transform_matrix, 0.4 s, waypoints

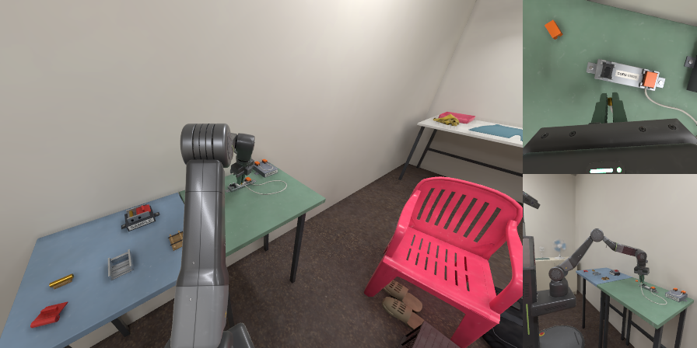R 651 -347 70, 25 6 -97, 37 -93 4, 8. Base. Camera -90 -46 591, 74 -42 -52, -49 -87 0
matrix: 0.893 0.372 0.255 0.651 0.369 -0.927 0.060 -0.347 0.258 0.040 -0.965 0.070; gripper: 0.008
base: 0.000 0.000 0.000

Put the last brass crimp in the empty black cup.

matrix: 0.936 0.110 0.336 0.699 0.106 -0.994 0.032 -0.328 0.337 0.006 -0.942 0.063; gripper: 0.005
